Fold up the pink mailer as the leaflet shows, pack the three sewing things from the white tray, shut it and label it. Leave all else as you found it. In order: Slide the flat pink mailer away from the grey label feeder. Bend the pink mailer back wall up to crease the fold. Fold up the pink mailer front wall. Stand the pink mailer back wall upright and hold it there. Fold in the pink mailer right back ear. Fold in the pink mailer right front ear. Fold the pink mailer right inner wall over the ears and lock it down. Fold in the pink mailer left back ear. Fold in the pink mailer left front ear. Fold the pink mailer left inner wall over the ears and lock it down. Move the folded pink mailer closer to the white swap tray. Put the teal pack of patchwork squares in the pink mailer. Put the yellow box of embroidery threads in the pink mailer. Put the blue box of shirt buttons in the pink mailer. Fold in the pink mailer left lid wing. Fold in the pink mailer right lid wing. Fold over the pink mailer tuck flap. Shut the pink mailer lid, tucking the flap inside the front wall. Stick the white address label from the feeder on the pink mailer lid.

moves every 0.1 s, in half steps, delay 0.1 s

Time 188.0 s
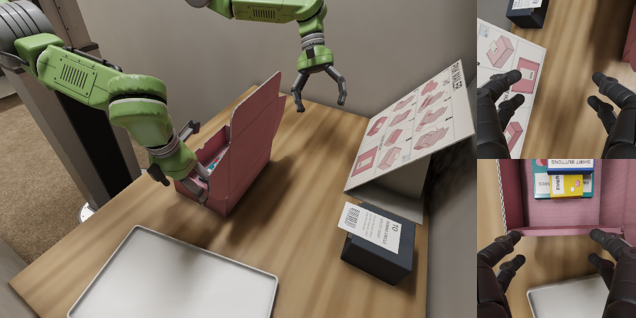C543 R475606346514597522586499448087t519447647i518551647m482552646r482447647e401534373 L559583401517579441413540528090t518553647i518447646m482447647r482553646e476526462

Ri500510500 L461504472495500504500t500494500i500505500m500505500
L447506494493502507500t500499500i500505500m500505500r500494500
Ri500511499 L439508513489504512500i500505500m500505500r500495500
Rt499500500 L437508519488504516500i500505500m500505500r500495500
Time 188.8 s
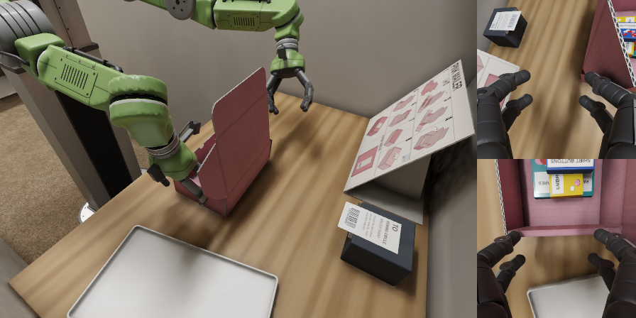C543 R475606345514597522585500448095t518447646i518558646m482552646r482447647e401534372 L536586400503572431409530527067t518543647i518459646m482459647r482540646e462535466

R494518505i500502500 L445508467492508519500t500495500i500505500m500505500r500495500
Ri500501501 L456508458491508516500t501496500i500505500m500505500r500495500
Ri500499501 L467508457492506514500t501496500i500505500m500505500r500495500
Rt501501501i500498501 L476506458493506510500t501496501i500505500m500505500r500495500
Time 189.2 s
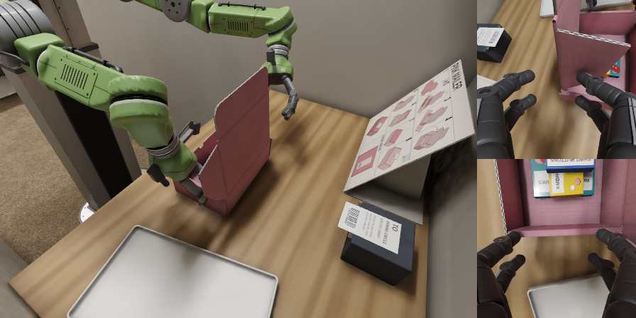C543 R474606345514597522585500448096t518447646i518559646m482552646r482447647e401534372 L526588394491567426407521531051t518532646i518465646m482465647r482534646e459537466

Ri500497501 L485504462494504508500t500496501i500505500m500505500r500495500
Rt500503501i500495501m500496501r500505501 L491504469494502508500t500496500i500505500m500505500r500495500
Rt500507500i500489501m500490500r500511500 L493504475494502508500t500501500i500505500m500505500r500495500
Rt500509500i500486501m500488500r500512500 L494504481495504506500i500505500m500505500r500495500
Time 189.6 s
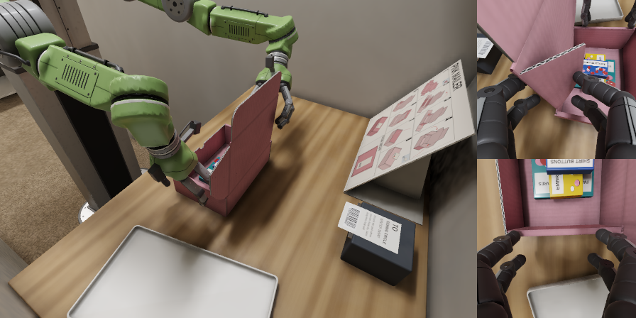C543 R475606346514597522586500448096t519446647i518558646m482551647r482449647e401534372 L523588387485563424407516533041t518528646i518471646m482470647r482529646e461536463

Ri500487501m500492500r500508500 L495502486496502505500i500505500m500505500r500495500
Rt500507500i500488501m500500501r500500501 L497502488496500502500i500505500m500505500r500495500
Rt500505501i500490501m500505500r500496500 L498502489497500500500i500505500m500505500r500495500
Rt500503501i500491501m500506500r500494500 L499502492i500505500m500505500r500495500
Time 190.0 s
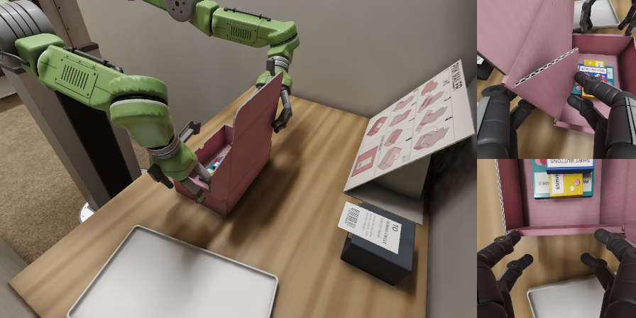C543 R475606346514597522585499448093t519447646i518556646m482543647r482457647e401534372 L522589384481560422407515534038t518530646i518476646m482476647r482523646e463535461

Ri500493501m500505500r500495500 L499502494i500505500m500505500r500495500
Rt500502501i500494501m500504500r500495500 L499500494i500505500m500505500r500495500
Ri500495501m500503500 L499500494i500505500m500505500r500495500
Rm500503500 L500500493i500505500m500505500r500501500
